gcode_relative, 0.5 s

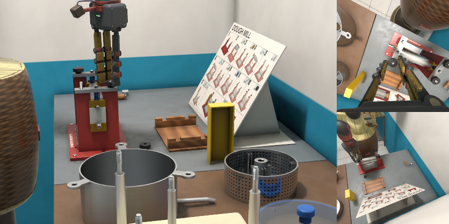R 378 -112 202, 0 0 -100, -36 93 0, 35. Camera 126 -1412 523, 28 91 -30, 95 -30 -1

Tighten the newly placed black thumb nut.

G91 G1 X-0.2 Y0.0 Z0.0 A-0.2 B-0.2 C56.4 S17.0
